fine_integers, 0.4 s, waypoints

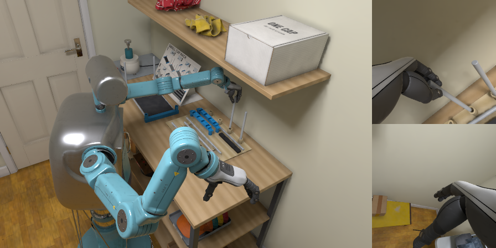R 438 -514 512, 9 -1 -100, 98 -17 9, 96, tips 15 -12 123, 21 106 124, 4 106 125. L 732 314 243, 12 5 -99, -91 -38 -13, 3, tips 15 -38 124, 24 -57 126, 6 -55 125. Base. Camera 234 -960 1122, 14 77 -62, 99 -15 4
43848,-51447,51210,23509,19827,896,9600,1503,-1201,12308,2121,10562,12425,404,10632,12533,73207,31414,24275,-25226,16749,-1141,322,1496,-3784,12422,2436,-5696,12581,629,-5515,12527,0,0,0

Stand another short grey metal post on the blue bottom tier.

43758,-51450,51207,23427,19887,935,9600,1500,-1198,12309,2123,10560,12426,403,10630,12534,72102,32746,25983,-24645,17630,-1201,0,1623,-5016,12044,2283,-4979,12379,614,-5019,12327,-25,4,2
